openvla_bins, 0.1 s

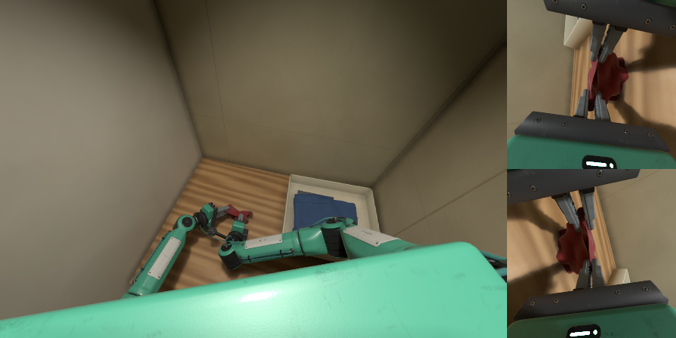R -57 220 863, 11 -40 91, 24 -88 -42, 4. L -127 190 886, 68 -15 72, -24 88 42, 12. Base. Head -9 52. Camera 905, 0 -62 -79

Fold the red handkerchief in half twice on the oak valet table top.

125 133 127 128 128 128 10 125 133 127 128 128 128 21 128 128 128 128 128
